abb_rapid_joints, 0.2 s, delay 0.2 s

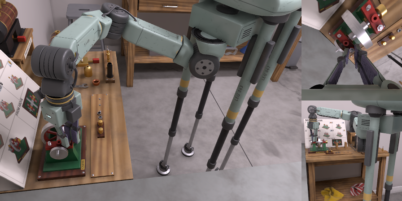R joints 48 109 -85 85 -71 96 113, 776 -26 117, 0 0 -100, -96 -28 0, 14. Torso joints 591. Base. Camera 955 425 666, -56 -51 -65, -73 68 9
MoveAbsJ [47.7,109.3,-84.9,85.0,-70.8,96.5,112.8], vmax, fine, tool0;
g_MoveTo 14.1;
Set_torso [591.1];
Set_base [0.0,0.0,0.0];

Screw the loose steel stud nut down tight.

MoveAbsJ [47.7,108.1,-83.4,85.3,-72.1,97.8,94.5], vmax, fine, tool0;
g_MoveTo 29.1;
Set_base [0.0,-0.1,0.0];
